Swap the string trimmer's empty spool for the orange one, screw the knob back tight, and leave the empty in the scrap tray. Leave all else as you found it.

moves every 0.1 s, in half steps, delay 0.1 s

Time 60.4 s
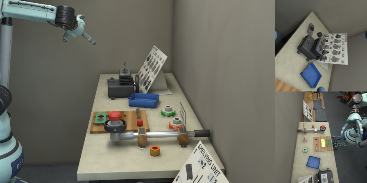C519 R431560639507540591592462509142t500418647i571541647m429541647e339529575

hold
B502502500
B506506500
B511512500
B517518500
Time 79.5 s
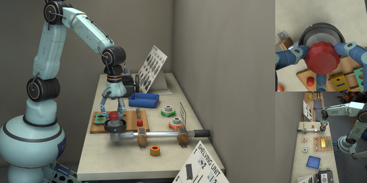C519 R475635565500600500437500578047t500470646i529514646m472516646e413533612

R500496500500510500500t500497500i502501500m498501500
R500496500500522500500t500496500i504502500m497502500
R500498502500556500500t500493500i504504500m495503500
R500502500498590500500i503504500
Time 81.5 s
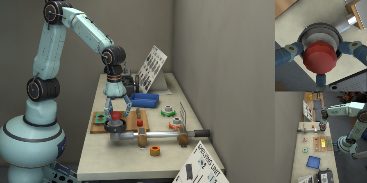C519 R475634565500600500541500409063t500460647i535519647m466520646e413533612

R498502500498606500500
R500500500498606500500
R500500500500608500500
R500500500500608500500
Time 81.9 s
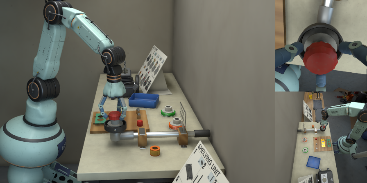C519 R475635565500600499462500408063t500460647i535519647m466520646e412533612

R500500500500608500500
R500500500500608500500
R500500500500610500500
R500500500500606500500t500505500i495498500m504498500
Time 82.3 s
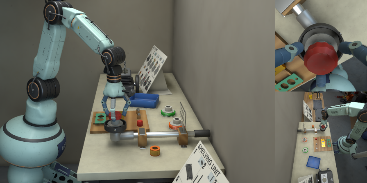C519 R475635565500600500406500466063t500460647i535519647m466520646e413533612

R500500500500606500500
R500502500498600500500t500505500i495498500m504498500
R500502500498562500500t500505500i496497500m504498500
R500500502500520500500t500505500i496497500m500499500
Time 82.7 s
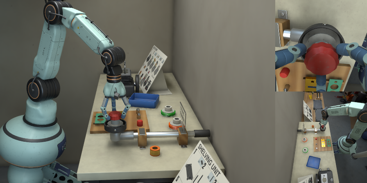C519 R475635565500600499408501539054t500466647i530517647m469518647e413533612

Rt500505500i499500500m499500500
Rt500506498i491496497m508495498
R500500500500492500500t500519493i475487489m524486490
R500500500500454500500t500530485i463479477m536479479
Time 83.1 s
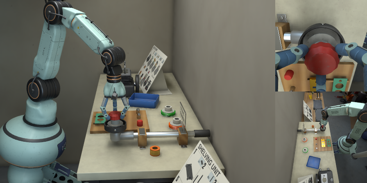C519 R475635565500600500409500542049t500469647i529517647m471516646e412533612

R500498500500412500500t500532483i460477473m539478475
R500498500500394500500i461477474m539479475
R500498500500392500500
R498498500500390500500
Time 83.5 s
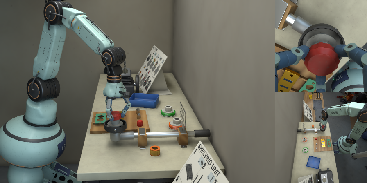C519 R475635565500600500402500479046t500471646i527516646m471516646e413533612

R498498500500390500500
R498498498500390500500
R498498498500390500500
R500498498500390500500
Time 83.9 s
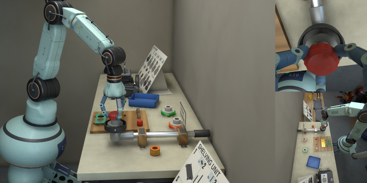C519 R475635565500600500450500413046t500470646i527516646m471515646e413533612

R500498498500390500500
R500498496500390500500
R500498496500390500500
R500498496502390500500i462477475m539481476
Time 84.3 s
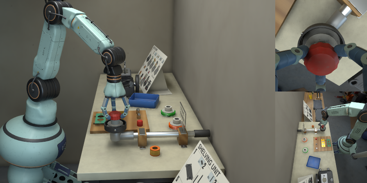C519 R475635566500600499531500405046t500470646i527515646m472515646e412533612

R502498496502390500500
R502498496500388500500
R502498498500390498500
R504498498500392500500
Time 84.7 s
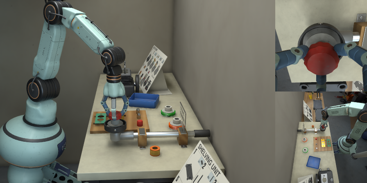C519 R474635565500600500587500450046t500470646i528514646m473516646e413533612

R504498498500390500500
R504498498500390500500
R504498498500390500500
R504498500500392500500i460479475m536479477
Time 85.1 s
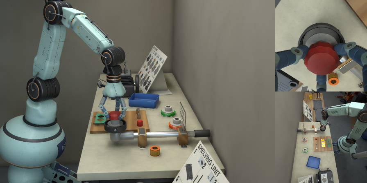C519 R475635565500600500591500541046t500470646i529514646m474516646e413533612

R502498500500392498500
R502496500500392498500
R502496500500392500500
R502496500500392500500
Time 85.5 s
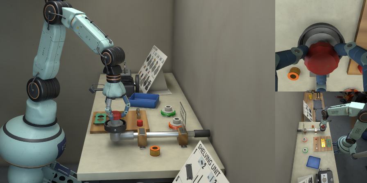C519 R475635565500600500533500595046t500470646i528515646m473516646e412533612

R502494500500388500500
R502494500500390500500
R502494502500398500500
R500494500500438498500i460479473
